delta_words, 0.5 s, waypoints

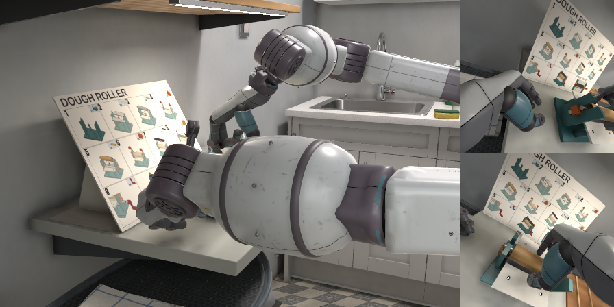R 11 268 1078, 9 100 -2, -87 8 48, 34, tips 22 20 153, 22 95 155, 9 54 89. L -79 327 886, 43 51 75, 90 -28 -33, 24, tips 22 -36 153, 30 -80 155, 6 -80 155. Base. Camera 1249, 0 23 97, 100 0 0

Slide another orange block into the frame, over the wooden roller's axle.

R right 10 up 60 away 20 close 14t499506500i499494500m500501504 L up 1 tipaway 0 open 1t500500499i500500499m500500500 B501500500
